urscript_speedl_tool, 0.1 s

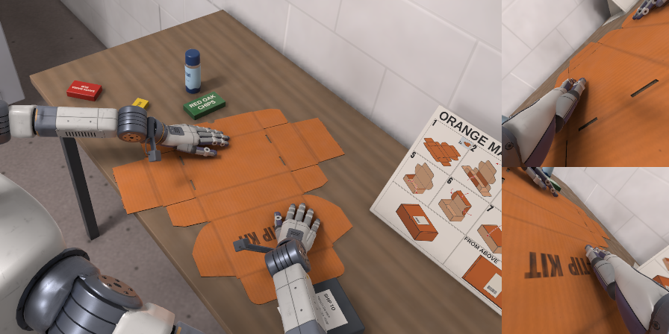R 155 1013 687, 6 97 22, 27 -23 94, 31, tips 55 104 74, 27 145 96, 5 156 99, -17 145 97, -39 121 88. L -88 1012 956, 20 97 9, -89 22 -39, 32, tips 56 -104 74, 28 -145 93, 5 -156 99, -17 -146 96, -39 -121 88. Base. Camera 1798, 5 73 68, 100 -7 0

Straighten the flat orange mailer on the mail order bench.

speedl(in_tool([-0.032, 0.052, 0.012, -0.07, -0.01, -0.18]), a=5) # right
rq_move(176) # right
set_thumb([0.000, 0.000, 0.000]) # right
set_index([0.000, 0.019, -0.032]) # right
set_middle([0.000, -0.010, -0.001]) # right
set_ring([-0.007, -0.007, 0.015]) # right
set_little([0.000, 0.000, 0.000]) # right
speedl(in_tool([0.017, 0.025, -0.005, 0.00, -0.04, -0.17]), a=5) # left
rq_move(178) # left
set_thumb([0.000, 0.000, 0.000]) # left
set_index([0.000, 0.000, 0.000]) # left
set_middle([0.000, 0.000, 0.000]) # left
set_ring([0.000, 0.000, 0.000]) # left
set_little([0.000, 0.000, 0.000]) # left
set_base([0.000, 0.000, 0.00])
